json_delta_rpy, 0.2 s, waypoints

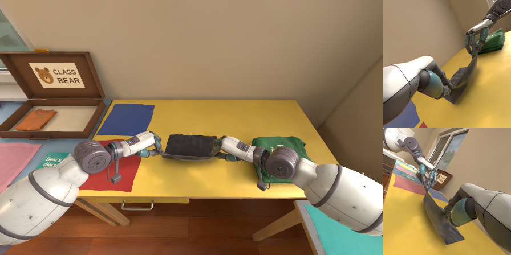R 572 -99 846, 30 46 -83, 51 66 55, 0, tips 19 55 152, 31 64 156, 4 58 154. L 582 142 849, 26 -34 -90, -65 63 -42, 0, tips 18 -54 152, 31 -63 155, 5 -61 153. Base. Head 0 48. Camera 203 0 1423, 67 0 -74, 0 -100 0

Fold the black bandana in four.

{"right": {"position": {"x": 20.0, "y": -5.0, "z": 5.0}, "rotation": {"roll": -8.9, "pitch": 5.9, "yaw": -6.7}, "thumb": {"thumb_x": 6.6, "thumb_y": 29.9, "thumb_z": -14.3}, "index": {"index_x": -2.6, "index_y": -26.2, "index_z": -12.2}, "middle": {"middle_x": 2.6, "middle_y": -8.3, "middle_z": -5.2}}, "left": {"position": {"x": 25.0, "y": -5.0, "z": 5.0}, "rotation": {"roll": 3.5, "pitch": 5.7, "yaw": 3.9}, "thumb": {"thumb_x": 7.3, "thumb_y": -31.0, "thumb_z": -14.9}, "index": {"index_x": -2.8, "index_y": 24.5, "index_z": -11.6}, "middle": {"middle_x": 1.6, "middle_y": 9.4, "middle_z": -5.1}}, "base": {"forward": -0.3, "left": 0.7, "turn_left": 0.0}, "head": {"pan": 0.1, "tilt": 0.0}}
